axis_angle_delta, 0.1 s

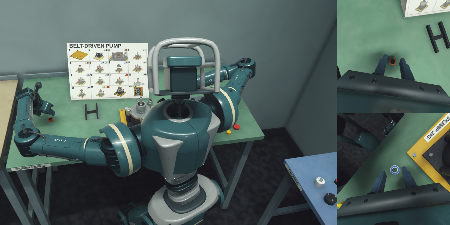R 251 -182 53, -16 19 -97, 80 61 -1, 43. L 623 326 56, 33 -38 -86, -76 -65 0, 34. Base. Camera -550 465 1082, 59 -44 -68, -54 -84 7

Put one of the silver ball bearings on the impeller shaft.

right position: 0.0 0.0 -0.4; rotation: 0.29 -0.13 0.95 3.2
left position: 0.0 0.0 -0.1; rotation: -0.02 -0.77 0.64 0.1
base: 0.0 0.0 0.0
